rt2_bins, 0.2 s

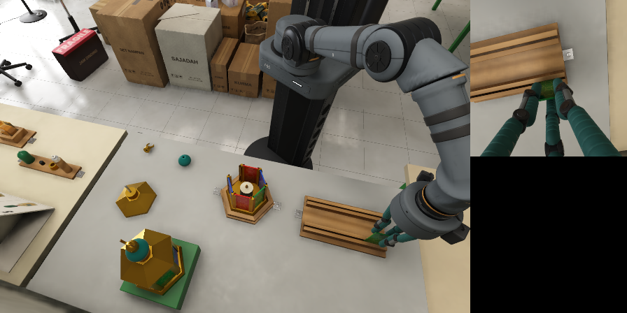R 349 555 86, -1 0 -100, -88 48 1, 24. Base. Camera 737 443 718, -37 -42 -83, -73 69 -2

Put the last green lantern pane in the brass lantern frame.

0 128 128 127 128 128 128 255 128 128 128
